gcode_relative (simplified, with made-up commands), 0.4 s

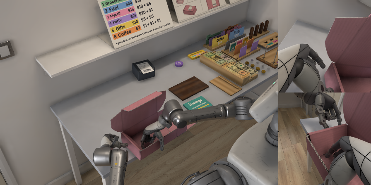R 578 43 25, -31 18 -93, 77 63 -13, 51, tips 11 6 134, 16 99 135, 7 47 80, -11 44 71. L 683 157 63, 4 -81 -58, -99 -11 9, 35, tips 13 -16 134, 16 -87 135, 7 -47 81, -11 -43 72. Base. Camera -199 664 1198, 63 -45 -63, -60 -80 -3

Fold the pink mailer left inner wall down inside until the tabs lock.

T1 G91 G1 X0.0 Y0.0 Z0.0 A0.0 B0.0 C0.0 S48.0
T1 M100 (index) 1.0 -2.6 -0.7
T2 G91 G1 X-8.6 Y-0.9 Z3.2 A1.2 B-5.2 C0.9 S30.6
T2 M100 (thumb) -0.7 0.8 0.0
T2 M100 (index) 0.0 1.4 0.0
